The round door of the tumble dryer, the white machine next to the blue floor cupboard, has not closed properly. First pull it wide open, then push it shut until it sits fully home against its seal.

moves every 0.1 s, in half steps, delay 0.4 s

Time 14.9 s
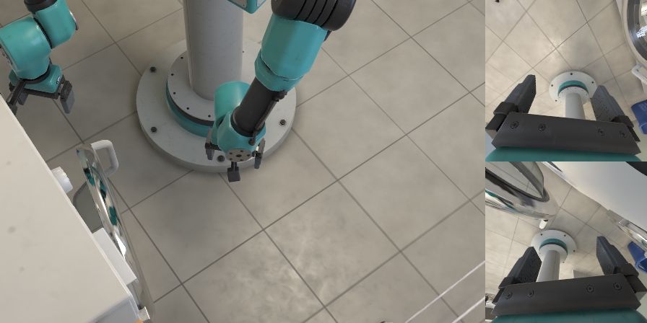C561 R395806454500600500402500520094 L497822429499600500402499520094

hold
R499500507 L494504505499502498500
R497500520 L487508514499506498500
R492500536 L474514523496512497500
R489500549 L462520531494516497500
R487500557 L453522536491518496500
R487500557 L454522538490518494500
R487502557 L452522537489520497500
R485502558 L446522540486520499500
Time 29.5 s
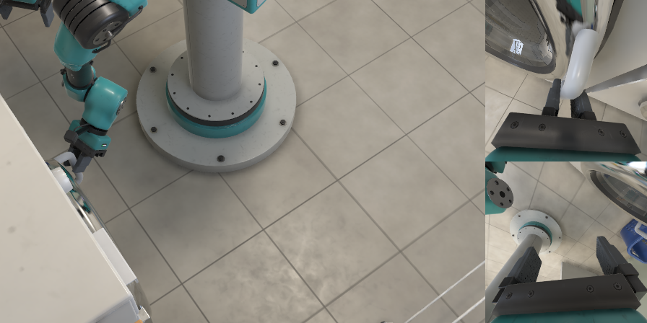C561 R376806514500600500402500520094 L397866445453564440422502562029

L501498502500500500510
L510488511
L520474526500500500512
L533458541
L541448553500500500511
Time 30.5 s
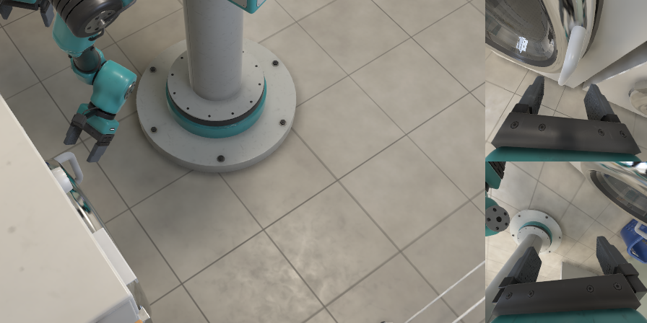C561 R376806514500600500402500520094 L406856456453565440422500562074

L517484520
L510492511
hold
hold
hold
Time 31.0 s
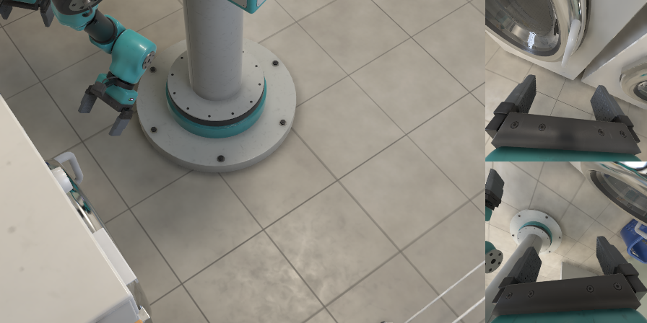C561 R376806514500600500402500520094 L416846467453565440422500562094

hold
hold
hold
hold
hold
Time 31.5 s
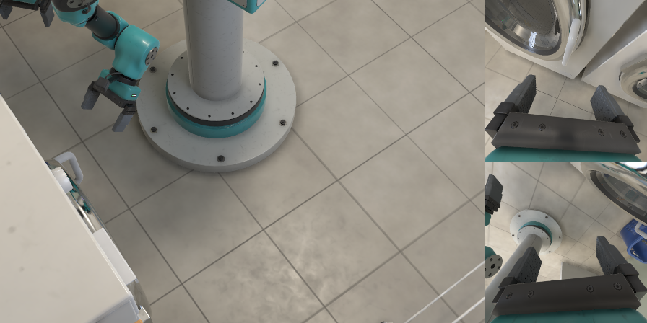C561 R376806514500600500402500520094 L417845468453565440422501562094

hold
hold
hold
hold
hold
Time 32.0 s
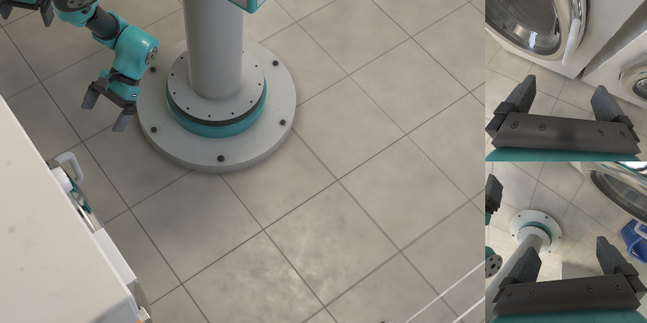C561 R376806514500600500402500520094 L417845468453565440422501562094

done
